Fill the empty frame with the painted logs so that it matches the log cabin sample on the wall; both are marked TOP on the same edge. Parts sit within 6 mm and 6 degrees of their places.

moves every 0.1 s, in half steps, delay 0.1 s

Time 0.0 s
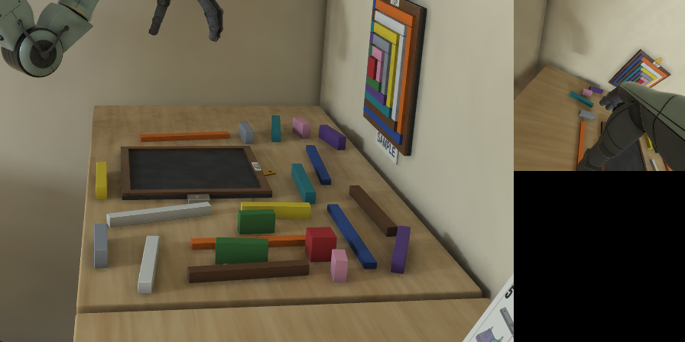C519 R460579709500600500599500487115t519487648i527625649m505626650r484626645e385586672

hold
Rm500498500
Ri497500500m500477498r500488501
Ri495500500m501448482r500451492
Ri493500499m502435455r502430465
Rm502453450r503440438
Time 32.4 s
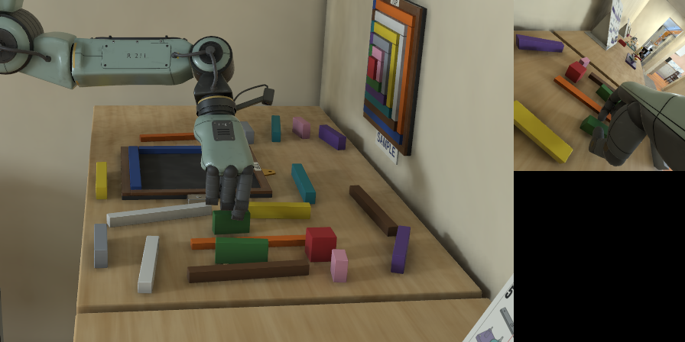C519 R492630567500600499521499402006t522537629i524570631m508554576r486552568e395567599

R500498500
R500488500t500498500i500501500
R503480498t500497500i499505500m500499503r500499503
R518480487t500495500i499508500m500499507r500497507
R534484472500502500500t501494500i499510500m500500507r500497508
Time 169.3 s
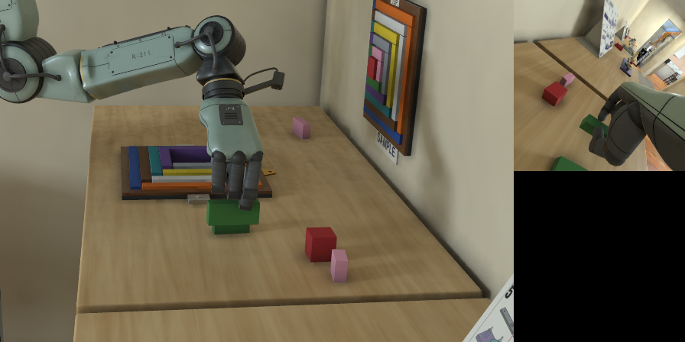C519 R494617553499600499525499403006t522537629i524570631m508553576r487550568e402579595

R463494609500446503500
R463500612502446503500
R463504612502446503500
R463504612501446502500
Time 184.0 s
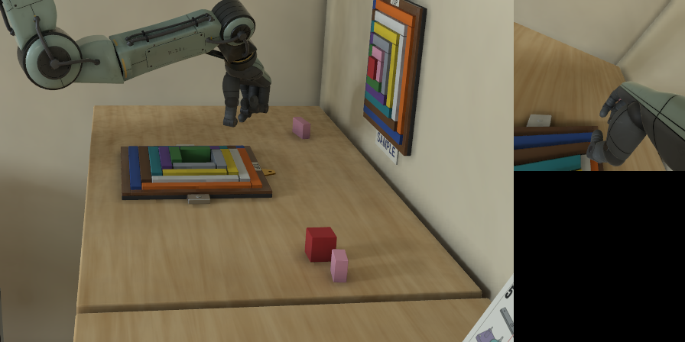C519 R493621674496600498541504591017t522531629i523582631m508552589r487548580e410576611

R573500583501548494500
R573498583502550493500
R573500583501550494500
R571502580501548494500
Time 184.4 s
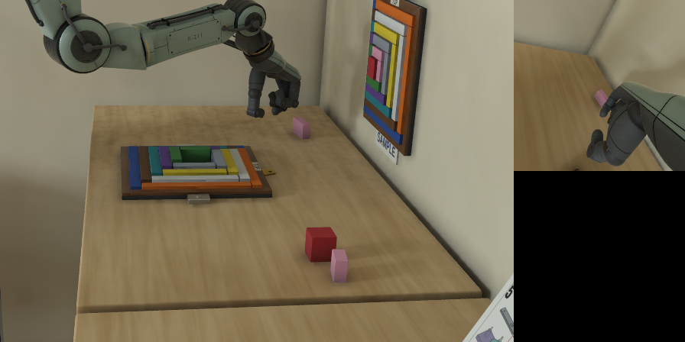C519 R510621692497600499572503569017t522531628i523582631m508552590r487548580e420570623

R562504571501542494500
R552506561499536496500
R541508546499528496500
R529510533501520494500
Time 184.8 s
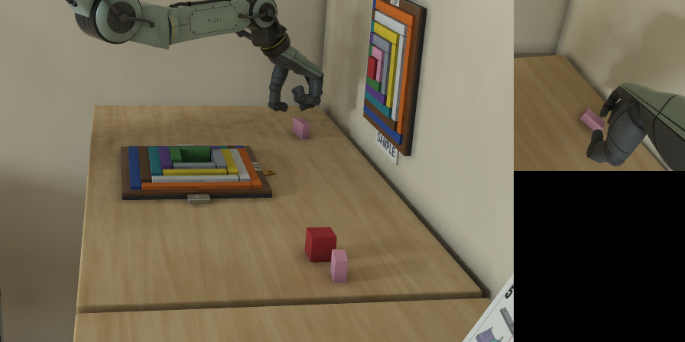C519 R523622708498600500590502543017t522531628i523582631m508552590r487548580e432559638

R515508517499512496500
R504502505500504497500
hold
R500502497
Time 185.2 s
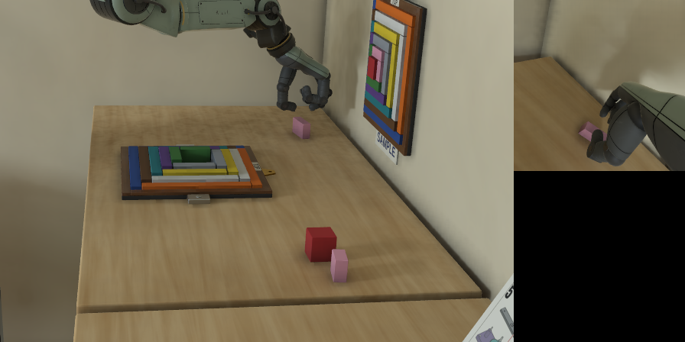C519 R527624713500600500594501534017t522531628i523582631m508552590r487548580e436553644

hold
Rt500501500i500498499
R499510498t500504500i500495499
R498520497t500505500i500495500
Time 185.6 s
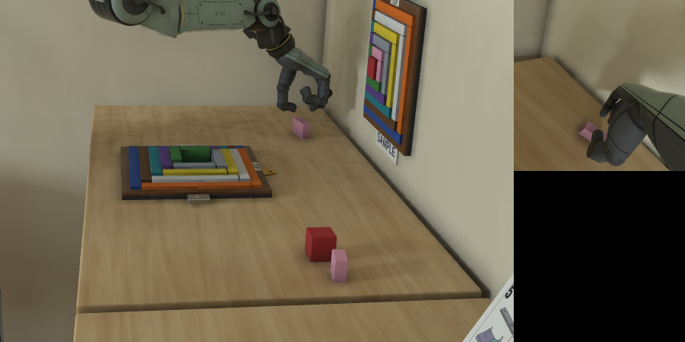C519 R528624713500600500594500534017t522531628i523582631m508552590r487548580e435553644

R498522497i500495500
R499520498i500495500
R500514500t500501500i500495500
R500508500t500502500i500495500
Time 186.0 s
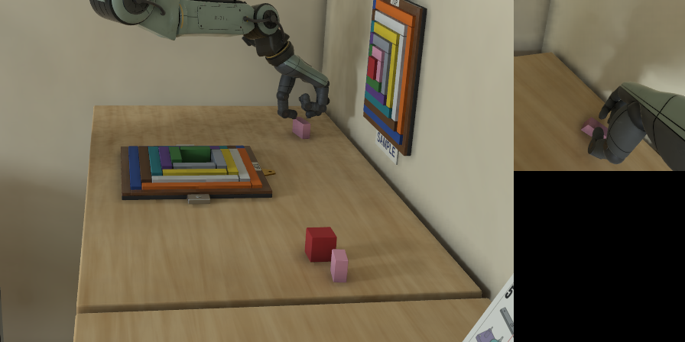C519 R527629713500600500594500534009t522536628i524575630m508552590r487548580e436553644

Rt500503500i500495500
R500500500t500503500i500495500
Rt500499500i500499500
Rt501502498i501498498m500500499r500500499
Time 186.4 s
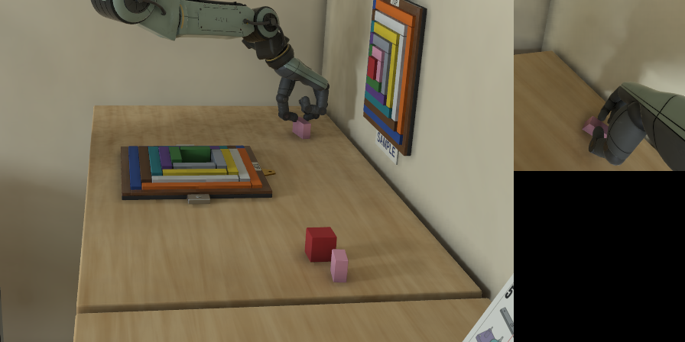C519 R527630713500600500594500534005t522537629i524571631m508552590r487548580e436552644

Rt501505497i501496497m500500496r500500496
Rt501507497i501495497
Rm500500496r500500496
Ri501493497m500500496r500500497
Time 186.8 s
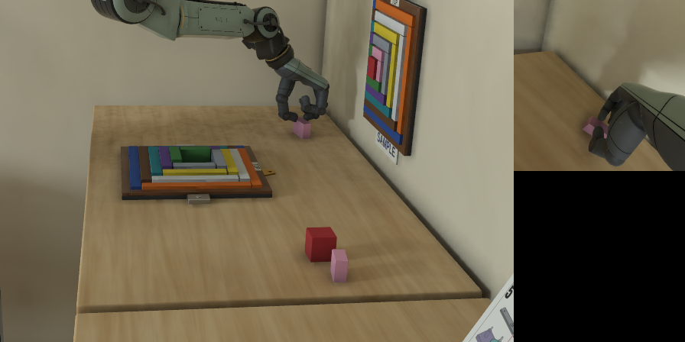C519 R527630713500600500594500534005t522537628i524571630m508552586r487548576e436552644

Rm500500496r500500497
Rm500500496r500500497
R500494500t500507497m500500496r500501497
R499486498
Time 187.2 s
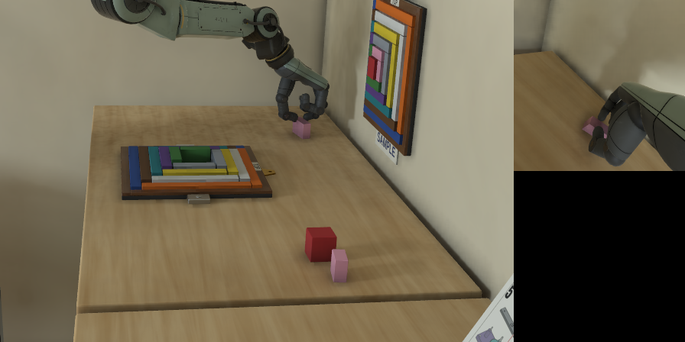C519 R527630713500600500594500534005t522537629i524570631m508552582r487548573e436552644

R495470494m500500496r500501497
R489456485498502501500
R482454471
R471462457500502500500t501507497m500502499r500501498
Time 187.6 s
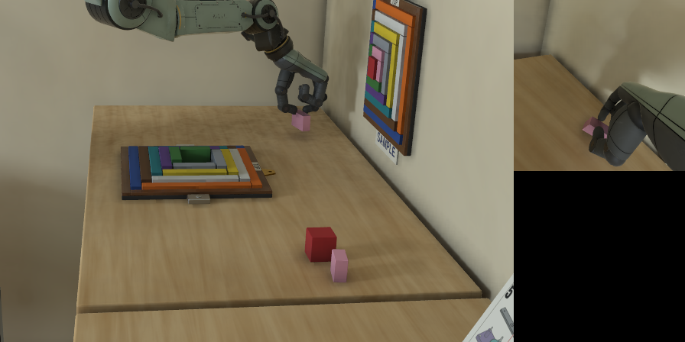C519 R526624711500600500594500533005t522537629i524570631m508552577r487550569e434555642

R464470447500504500500
R457476435498506501500
R450484422498506501500
R443492413498506501500
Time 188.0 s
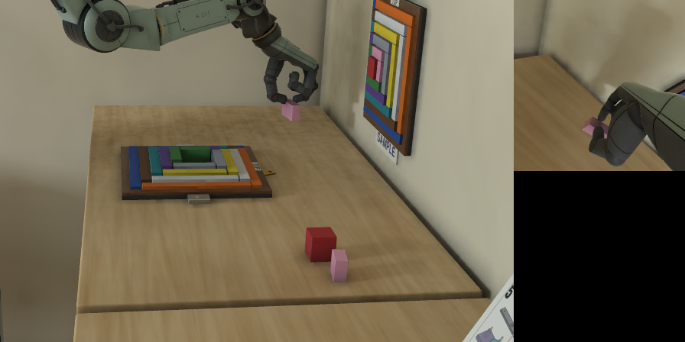C519 R519616700501600500595499530006t522537629i524570631m508554576r487551567e424565632

R437498404498508501500
R435502401498508501500
R436502403500508503500
R436502403500508503500
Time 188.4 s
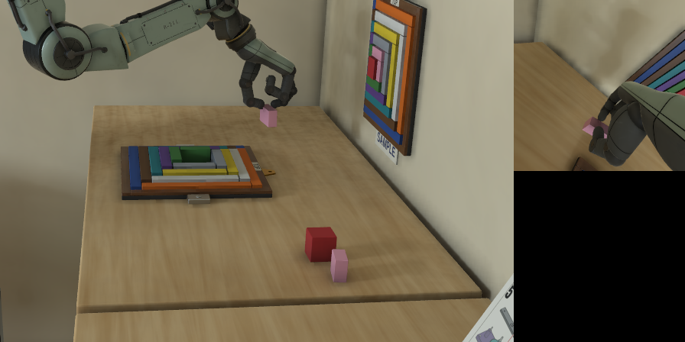C519 R506615679501600500597499525006t522537629i524570631m508554576r487551567e408575618

R436502403498506501500
R436502403497506502500
R435502401497508502500
R441502409498508501500
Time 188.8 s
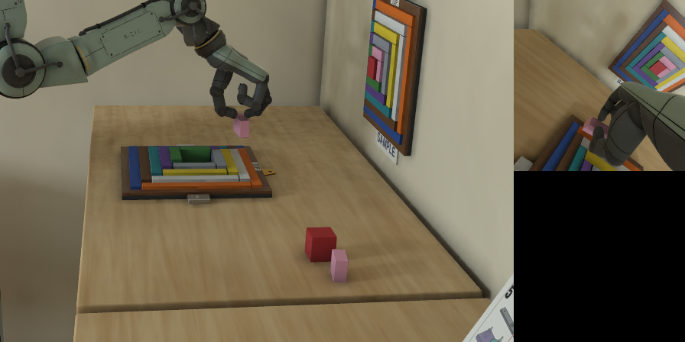C519 R492615658501600500598499520006t522537629i524570631m508554576r487551567e391580604

R447504420498506501500
R460504438498504501500
R473504456498504501500
R485504476
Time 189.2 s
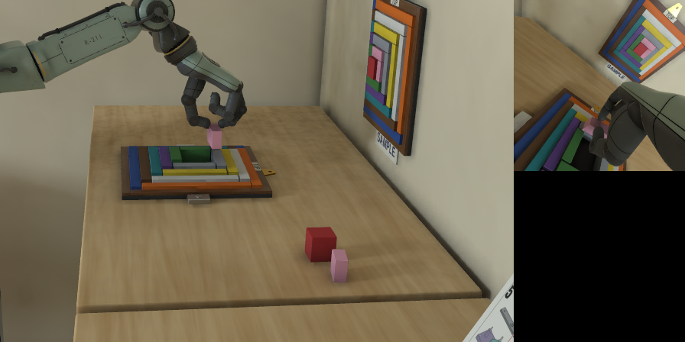C519 R480615640501600500599499516006t522537629i524570631m508554576r487551567e375580596

R494502492
hold
R500500500
hold
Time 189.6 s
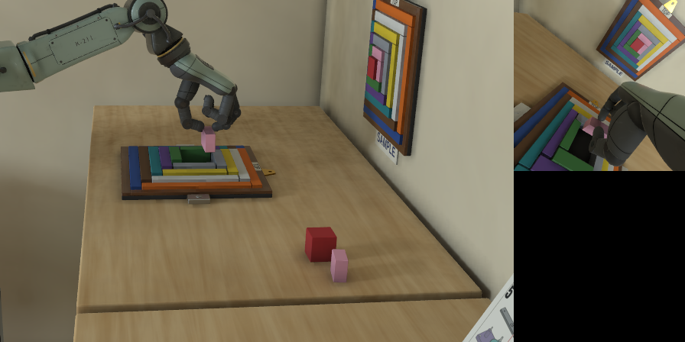C519 R478616637500600500599500515006t522537629i524570631m508554576r487551567e373580595

R502508499502502503500
R500516497505504506500
R500518497
R500516500501502502500
R498510501
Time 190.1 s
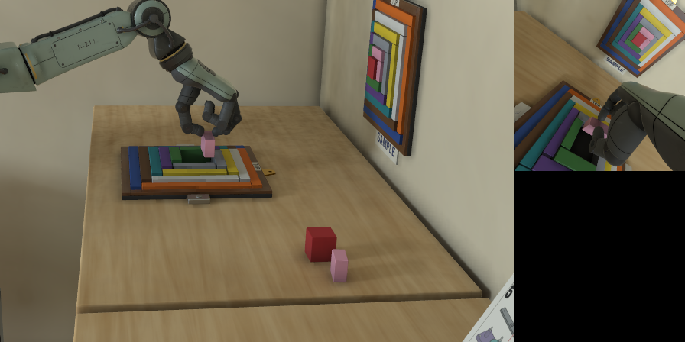C519 R478618637497600502599503513006t522537629i524570631m508554576r487551567e373580595

R500504503
R501506502
R503512500
R503524500
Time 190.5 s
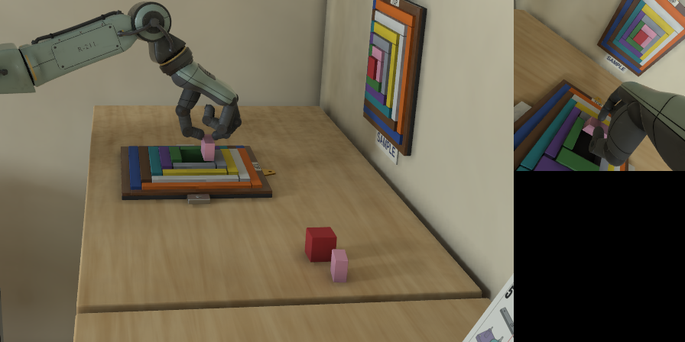C519 R478620637497600502599503513006t522537629i524570631m508554576r487551567e373580595

R503536500
R502534499
R502520499
R500508500
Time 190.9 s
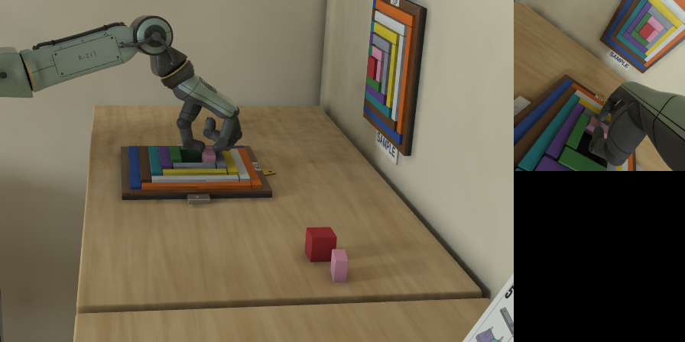C519 R479627637497600502599503513006t522537629i524570631m508554576r487551567e373580595

hold
hold
R502502499t501505498i501496498r500501500
Rt500501500i500499500r500501500
Rt500499500i500501500r500499500
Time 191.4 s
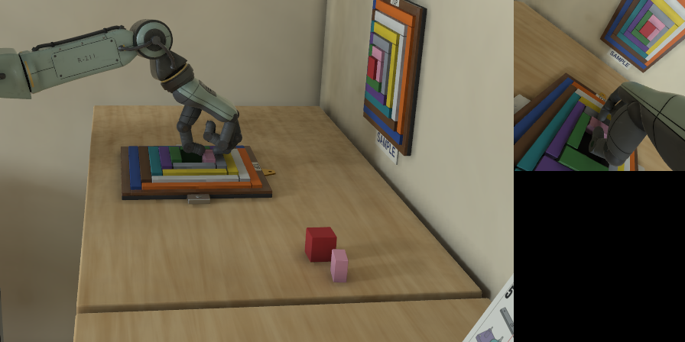C519 R479628637497600502599503513006t522537629i524570631m508554576r487551567e372580595

R503500500r500499500
R500490500t500498500i500502500
R500480497
R508476484t500496500i499504500
R518474467t500494500i499509500m500499506r500499505
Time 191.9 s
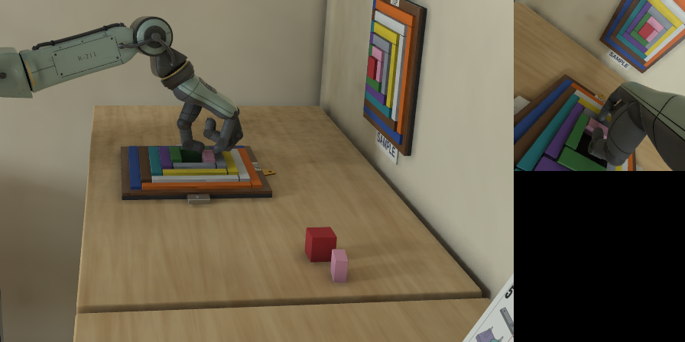C519 R479626637497600502599503513009t522535629i524572631m508554576r487550567e373580595

R527480443497502500500i499509500m500498509r500499508
R539488422496502498500t500498500m500498509r500500508
R549494407496502498500t500501500m500500507r500499507
R551496401494502499500m500500505
